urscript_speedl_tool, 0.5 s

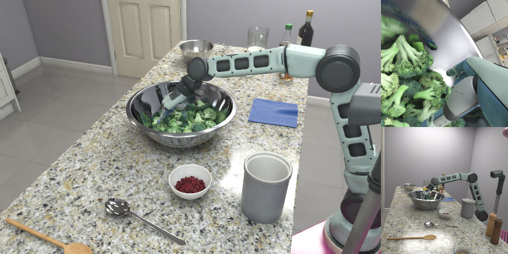R -73 650 996, -7 98 19, -94 1 -35, 60, tips 13 -10 103, 13 89 104, 5 37 63, -8 34 56, -18 33 53. Camera 732, 0 57 82, 100 1 0

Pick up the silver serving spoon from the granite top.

speedl(in_tool([0.027, 0.050, -0.133, 0.00, 0.05, 0.09]), a=5)
rq_move(84)
set_thumb([0.000, 0.011, 0.003])
set_index([-0.001, -0.009, 0.002])
set_middle([0.000, 0.000, 0.000])
set_ring([0.000, 0.000, 0.000])
set_little([0.000, 0.000, -0.005])
